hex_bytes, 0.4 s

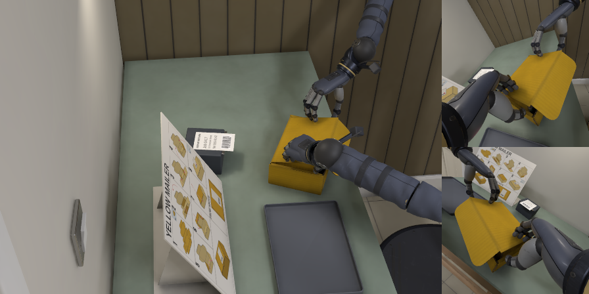R 291 1116 1421, -9 94 -32, -94 -19 -29, 50, tips 15 15 124, 21 78 125, 4 82 125, -13 80 122, -27 82 109. L 223 1116 1227, 13 94 30, 56 18 -81, 50, tips 15 -15 124, 21 -78 126, 4 -81 125, -12 -80 122, -28 -82 109. Base. Camera 2017, -1 65 76, 100 1 0

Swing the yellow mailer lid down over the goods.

8008008008008008007AB80080080080080A80D7FF7F480380080080080080080080380A8077F380180C7C280080080080080080080180E802800800800800800800800800800
